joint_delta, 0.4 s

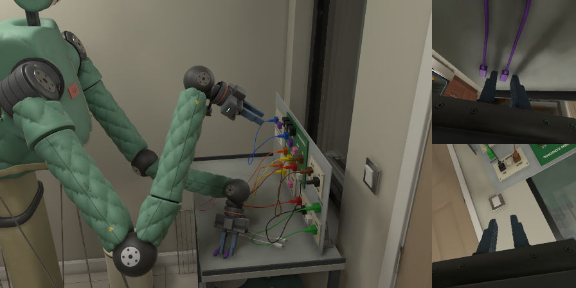R joints 33 32 -13 133 22 -101 45, 736 -299 510, 83 -4 -56, 17 97 19, 24. L joints 27 -4 -47 79 48 -88 -67, 637 -293 18, -25 -49 -84, 89 -46 0, 24. Torso joints 914. Base. Camera 501 -1434 983, 8 90 -44, 99 -10 -2

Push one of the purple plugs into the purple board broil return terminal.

L500501498503497502500476 B500500500
